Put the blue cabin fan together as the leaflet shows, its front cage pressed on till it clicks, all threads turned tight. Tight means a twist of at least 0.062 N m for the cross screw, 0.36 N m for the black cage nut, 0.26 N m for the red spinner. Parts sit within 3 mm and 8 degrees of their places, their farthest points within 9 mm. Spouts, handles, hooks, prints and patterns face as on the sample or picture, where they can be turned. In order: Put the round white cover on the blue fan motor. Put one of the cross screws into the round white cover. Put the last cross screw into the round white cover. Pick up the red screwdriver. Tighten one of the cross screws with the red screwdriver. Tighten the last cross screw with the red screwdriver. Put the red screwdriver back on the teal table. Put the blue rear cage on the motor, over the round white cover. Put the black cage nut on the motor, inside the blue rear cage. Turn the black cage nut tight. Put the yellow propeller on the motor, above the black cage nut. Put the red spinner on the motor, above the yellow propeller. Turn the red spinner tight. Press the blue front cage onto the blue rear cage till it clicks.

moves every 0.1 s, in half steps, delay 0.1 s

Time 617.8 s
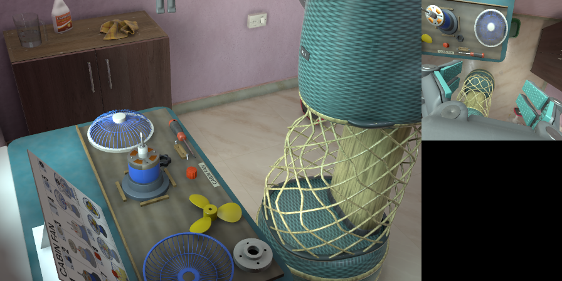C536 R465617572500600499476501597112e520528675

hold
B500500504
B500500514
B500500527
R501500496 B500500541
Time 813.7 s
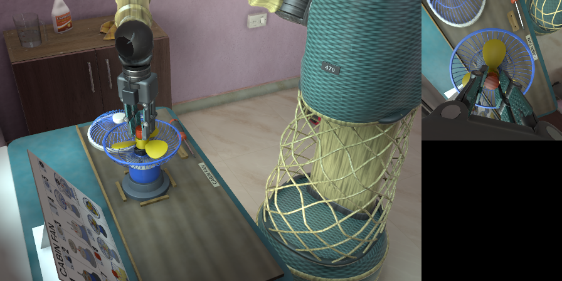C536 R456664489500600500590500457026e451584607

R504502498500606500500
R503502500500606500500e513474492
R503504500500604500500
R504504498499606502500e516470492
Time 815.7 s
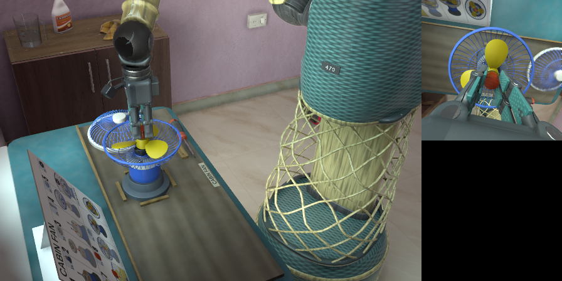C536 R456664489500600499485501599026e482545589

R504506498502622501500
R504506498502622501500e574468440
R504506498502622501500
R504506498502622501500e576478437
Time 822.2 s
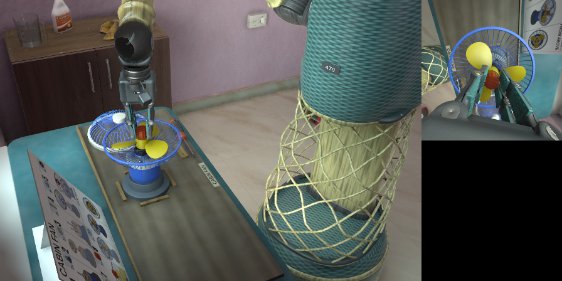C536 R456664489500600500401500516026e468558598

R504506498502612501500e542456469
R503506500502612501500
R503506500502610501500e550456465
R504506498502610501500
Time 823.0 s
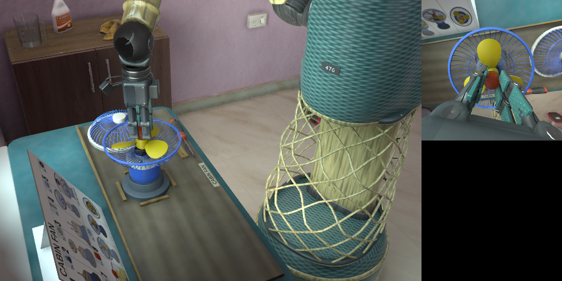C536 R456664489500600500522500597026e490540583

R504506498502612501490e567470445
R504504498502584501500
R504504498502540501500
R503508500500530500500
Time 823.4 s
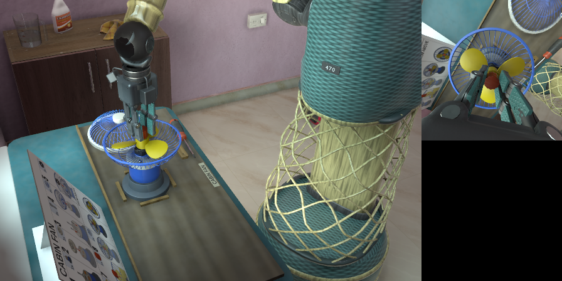C536 R457664489500600500578500562025e500535575

R503510500500550500500
R504512498502548501500e529498471
R504512498500526500500e511502485
hold
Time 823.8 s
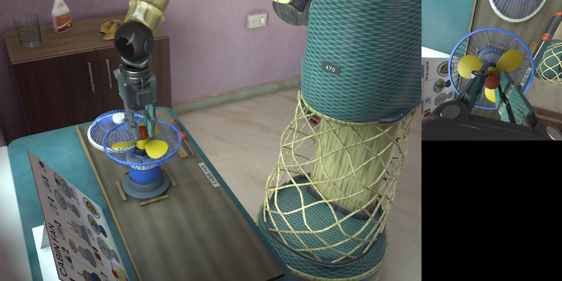C536 R457664489500600500592500538025e504534571

hold
R504512498500506500500
R504512498500538500500
R504510498500568500500e540496462
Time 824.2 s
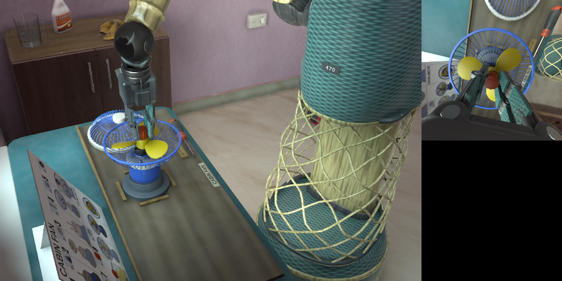C536 R457664489500600500595500532025e507534569

R504510498502552501500
R504510498500520500500
R503510500500504500500
hold
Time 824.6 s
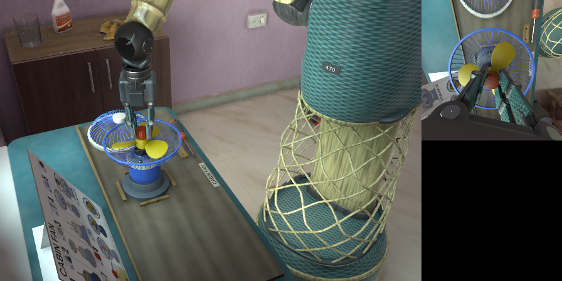C536 R457665489500600500600500503025e511533566

R504510498500500500516
R504504498
R501500498500494500500
R500492500500462500500
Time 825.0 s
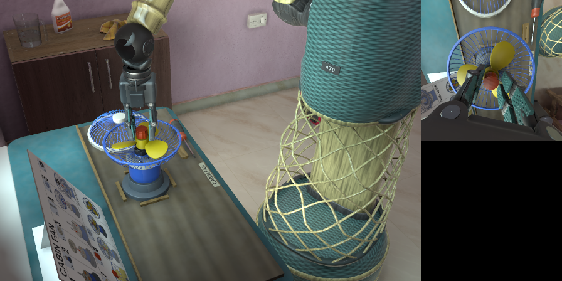C536 R457665488500600500600500503041e511533566

R502496501500426500500e454506538
R499500502500410500500
R499502502500406500500e438518547
R501500498501406498500
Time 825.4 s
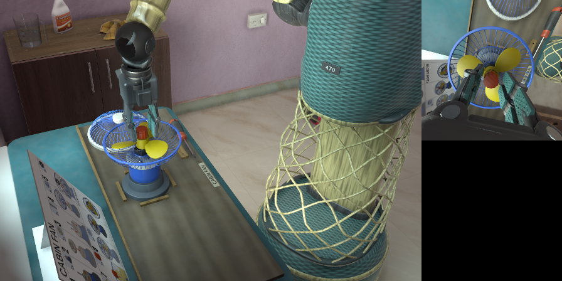C536 R457665489500600500589500546041e503534572

R501498498501406498500
R500500500500406500500e441526543
R500500500498408499500
R500500500500408497500
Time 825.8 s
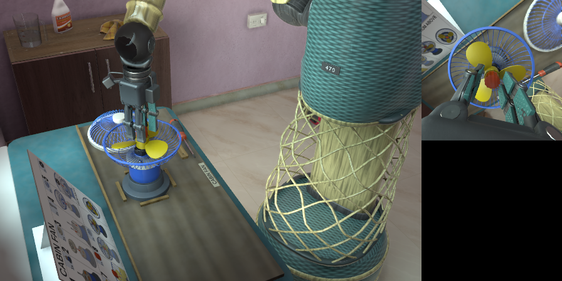C536 R457665489499600500538500593041e491539582

R501500498501408498500e448534537
R503500500500406500500
R502500501500412500460
R502500501500446500500
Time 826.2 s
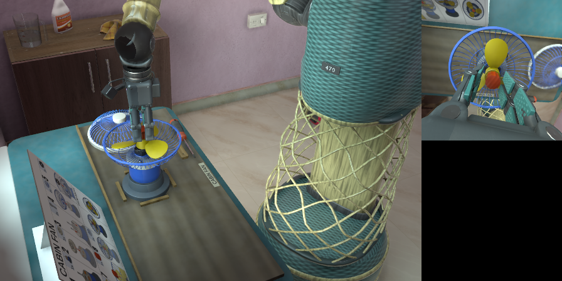C536 R457664489500600500470500595041e480546590

R500500500500482500500
hold
R501500498500506500500e496504502
R501502498500538500500
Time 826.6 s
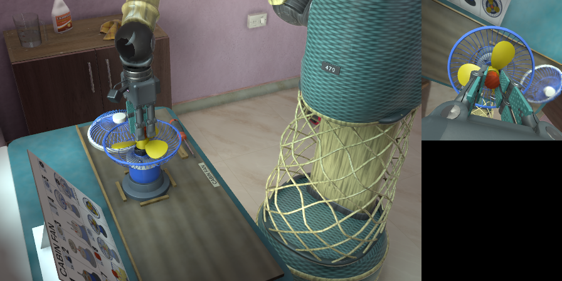C536 R457665489500600500448500585026e477548592

R501502498500568500500
R501502498500554500500
hold
hold
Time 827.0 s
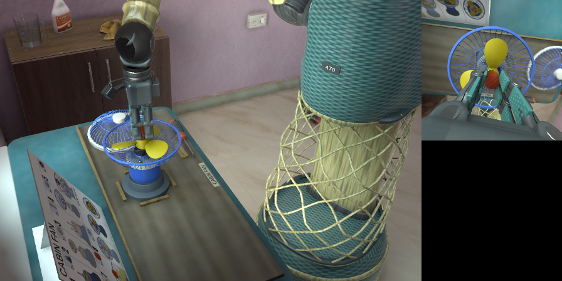C536 R457665489500600500478500598026e481545589

hold
R501506498500540500500e515490486
R501508498500572500500
R501510498499554502500
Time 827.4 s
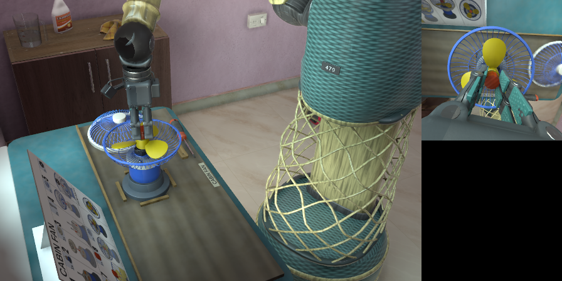C536 R457665489500600500498500600026e485543586

R501510498499520502500
R501510498500504500500
hold
hold
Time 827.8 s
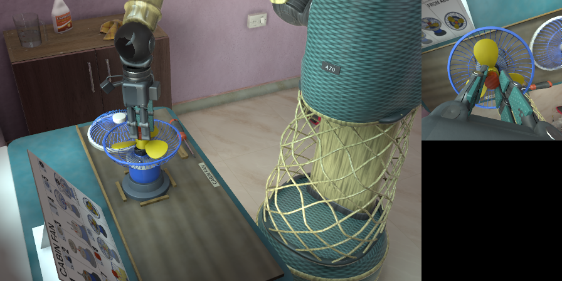C536 R457665489500600500514500599026e487541584

R503510500500540500500e515494486
R503510500500572500500
R503510500500554500500
R503510500500520500500
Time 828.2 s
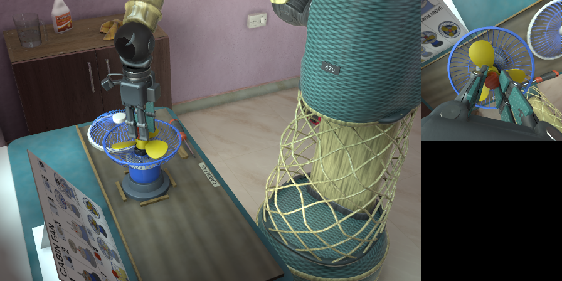C536 R457665489500600500544500590026e492539581

hold
hold
R503510500500538500500
R503510500500572500500e539484467
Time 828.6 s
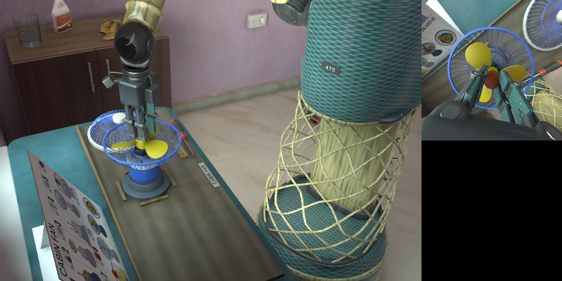C536 R457665489500600500547500588026e492539580

R503510500500554500500
R503510500500520500500
hold
hold
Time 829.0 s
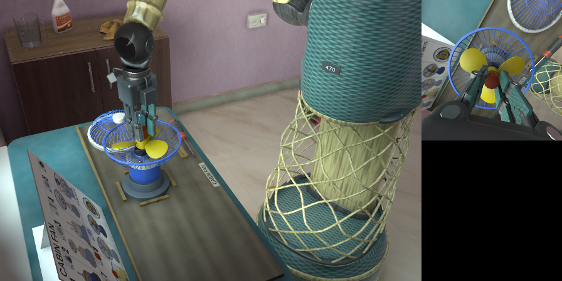C536 R457665489500600500574500567026e498536576

R503510500500540500500
R503510500500572500500
R503510500502554501500e534494470
R503510500502520501500e511500488
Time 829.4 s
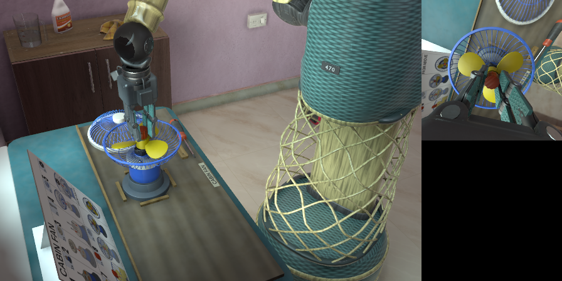C536 R457665489500600500591500541026e504535571

R502510501500504500500
hold
R503510500500506500500
R503510500500538500500
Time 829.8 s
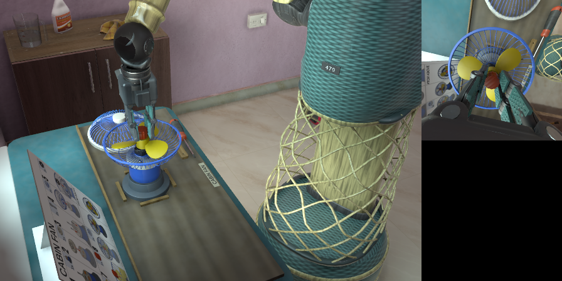C536 R457665489500600500593500537026e504535571

R503510500500568500500
R503510500502552501500e533496472
R504510501502520501500
R502510501500504500500
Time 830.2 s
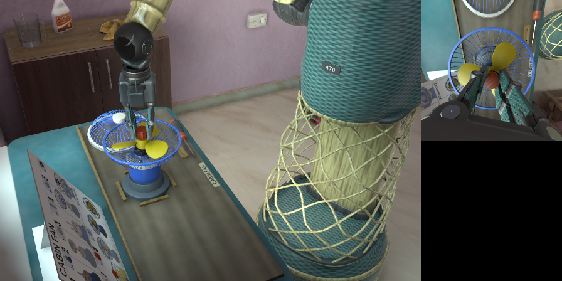C536 R457665489500600500600500504026e510533566

hold
R503508500500500500515
R503504500
R503500500500494500500
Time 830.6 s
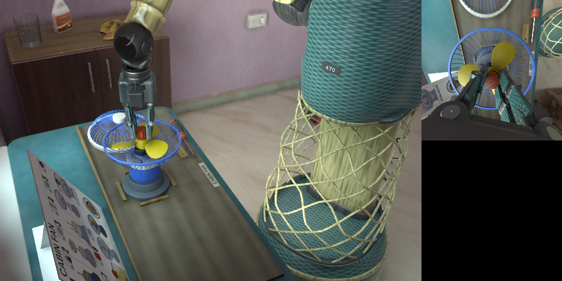C536 R457665489500600500600500503031e510534566

R501494498500462500500
R502496501500426500500e453506540
R500500503498410499500
R499500502498406499500
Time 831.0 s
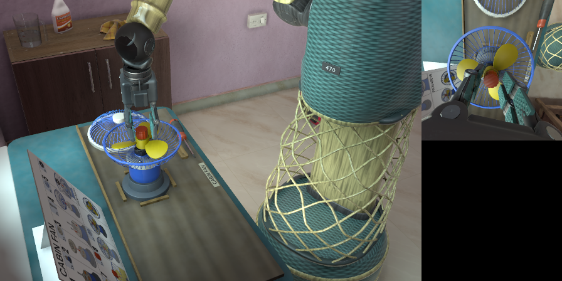C536 R457665489500600501595500530041e506534570

R500500500500406500500e442520545
R501500498500406500500
R500500500501408498500e441528543
R500500500501408498500
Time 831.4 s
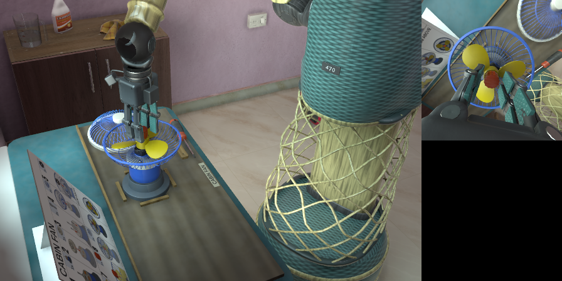C536 R457665489500600500553500585041e494538580

R500500500498408499500
R503500500498406499500e447534538
R502500501500406500500
R499500502500412500460e455536531
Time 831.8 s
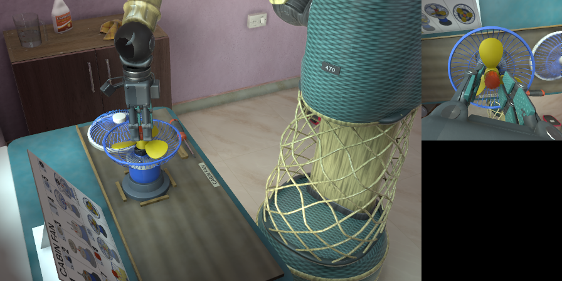C536 R457664489500600500487500599041e482544588

R500500500500446500500
hold
R503500500500498500500
R503500500500506500500
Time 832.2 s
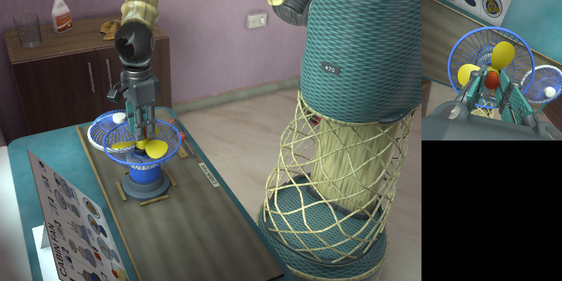C536 R457665489500600500447500585026e476549593

R503502500500540500500
R503504500500568500500e531476475
R503504500500554500500
hold
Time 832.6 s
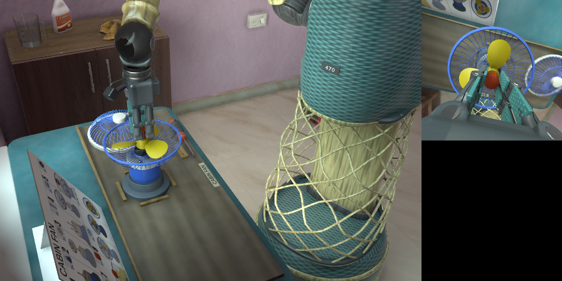C536 R457665489500600500470500596026e480546590

hold
hold
R503506500500540500500
R503510500500572500500e535478469
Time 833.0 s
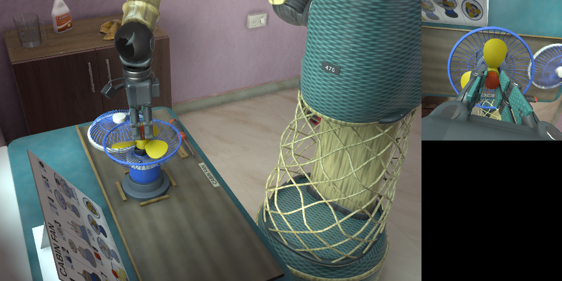C536 R457665489500600500479500598026e481545589

R503510500500556500500e525486476
R503510500500522500500e510496490
hold
hold
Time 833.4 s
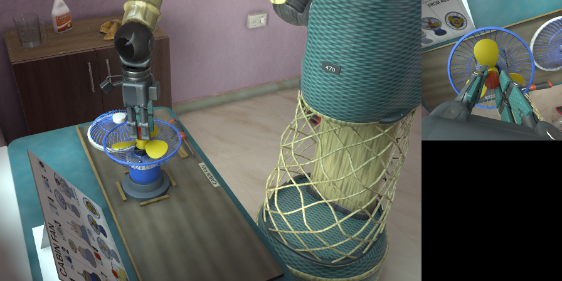C536 R457665489500600500514500599026e486542585

R503510500500540500500
R503510500500572500500e539480467
R503510500500556500500e529488474
R503510500500522500500e511496488
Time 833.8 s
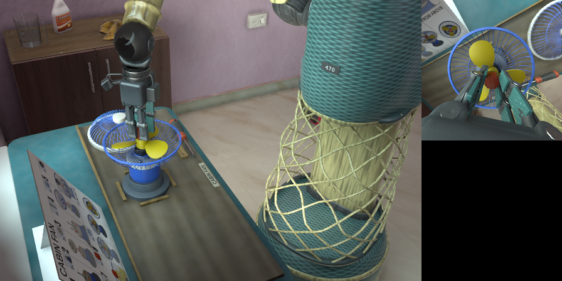C536 R457665489500600500539500592026e490540582

Re502500494
hold
R503510500500508500500
R503510500500540500500
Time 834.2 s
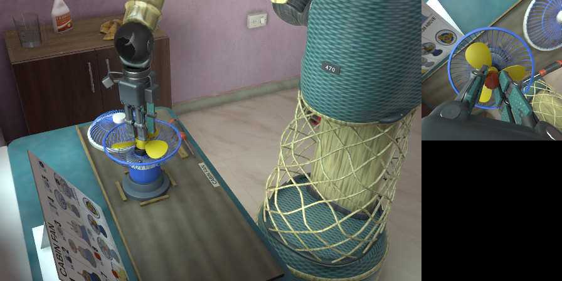C536 R457665489500600500548500588026e492539581

R503510500500568500500e540486465
R503510500502552501500e529490474
Re511498488
R503510500500504500500
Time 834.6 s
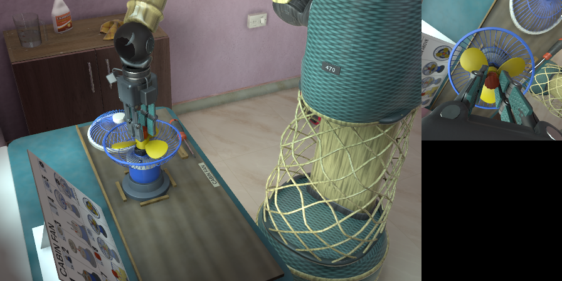C536 R457665489500600500573500568026e497537577

hold
R503510500500508500500
R503510500502544501500
R504510498503576502500
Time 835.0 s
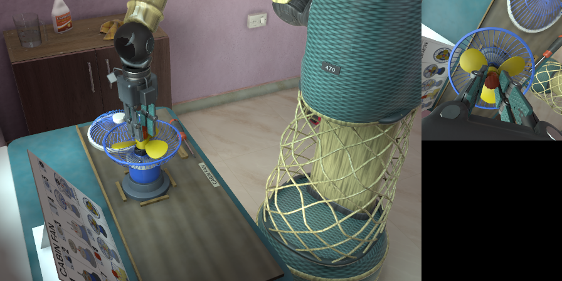C536 R457665489500600500576500566026e498536576

R504510498503558502500e537494463
R504510498503524500500e512502484
Re500504493
hold
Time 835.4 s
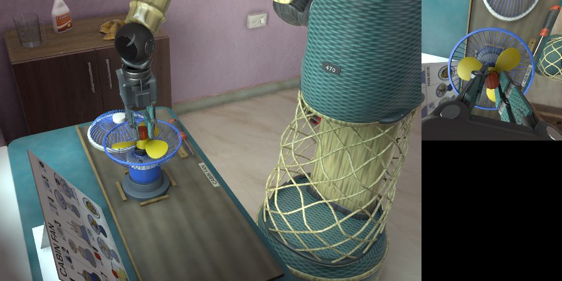C536 R457665489500600501594500534026e505535571

R503508500500506500500
R503510500502534501500
R503510500503566500500
R504510498502582501500e545500456
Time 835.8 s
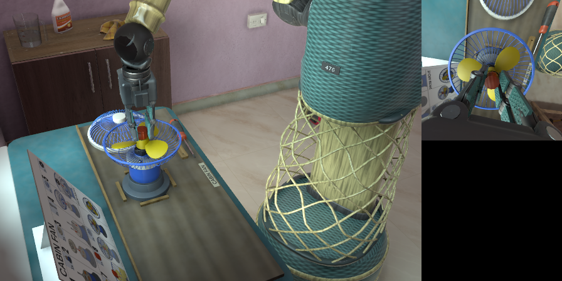C536 R457665489500600501598500518026e509534566

R504510498502578501500e551500451
R503510500503550500500e540502460
Re522504477
hold
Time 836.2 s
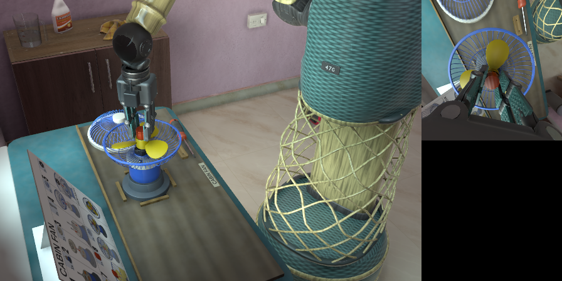C536 R457665489501600502597499475026e516534561

hold
R503510500503538500500
R503510500504566498500e545512449
R502510497506552499500
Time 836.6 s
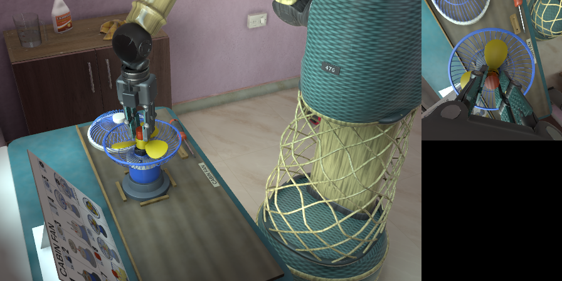C536 R456665489502600502591499459026e521534556

hold
hold
R503510500500504500500
hold
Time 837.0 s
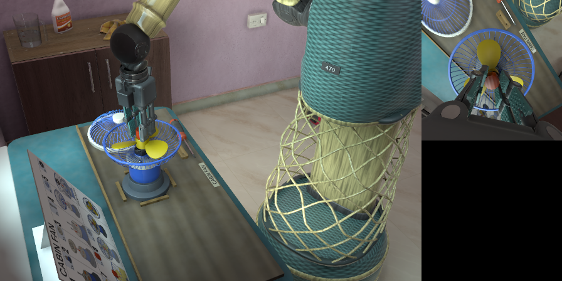C536 R456665489503600503585499447025e523535554

R503510500500504500515
R503506500e511502488
R501498498e520502483
R501480498e528496486
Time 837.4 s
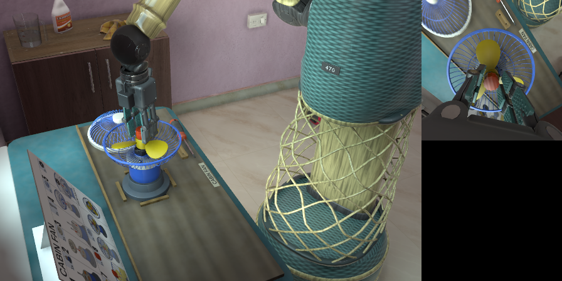C536 R457666489503600503584499446041e525535552

R502468501
R497456508500494500500
R490452520500484500500
R478468546500474500500
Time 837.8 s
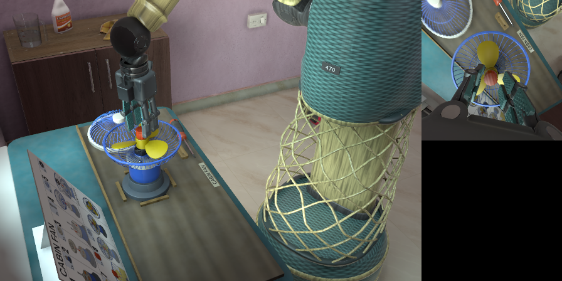C536 R457660489503600503585499447041e528533553

R470490572499468502518
R461516593499462502500e450480572
R456532604498456499500
R454540607498454499500
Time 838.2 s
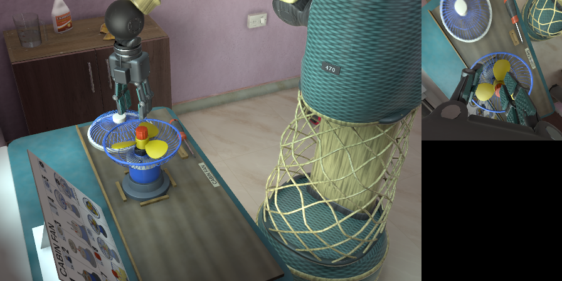C536 R450657503501600503595500468057e522528565

R455540606500454500500
R456538604499454502500e433502585
R456540604497454500500e428506591
R456550604498454499500e430514585
